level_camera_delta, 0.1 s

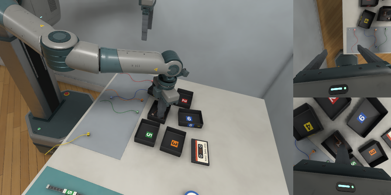R 101 577 509, 0 100 0, 40 0 -92, 0. L 28 369 871, 0 100 0, -19 0 -98, 128. Camera 1397, 5 69 73, 100 -7 0

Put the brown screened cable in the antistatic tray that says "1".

R500500500500500500516 L500500500500500500500
